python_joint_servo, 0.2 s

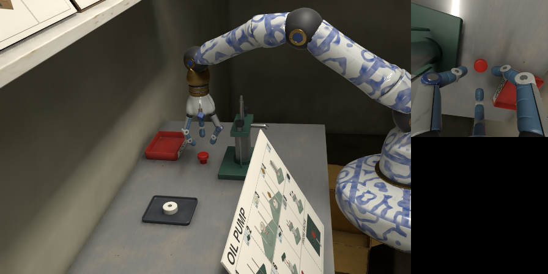R joints -7 48 -15 68 13 64 -4, 642 -13 86, 1 1 -100, 100 -8 1, 51, tips 0 -34 146, 29 17 146, -29 17 146. Torso joints 506. Base. Camera 116 1060 721, 38 -80 -47, -92 -40 -8
arm.servo_j([-0.115, 0.844, -0.257, 1.194, 0.224, 1.123, -0.074])
arm.gripper.move(0.051)
arm.move_thumb(0.000, -0.034, 0.146)
arm.move_index(0.029, 0.017, 0.146)
arm.move_middle(-0.029, 0.017, 0.146)
torso.move(0.506)
base.move(0.000, 0.000, 0.000)

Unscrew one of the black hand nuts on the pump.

arm.servo_j([-0.112, 0.760, -0.293, 1.195, 0.221, 1.217, 0.012])
arm.gripper.move(0.044)
arm.move_thumb(0.000, -0.030, 0.146)
arm.move_index(0.026, 0.015, 0.146)
arm.move_middle(-0.025, 0.015, 0.146)
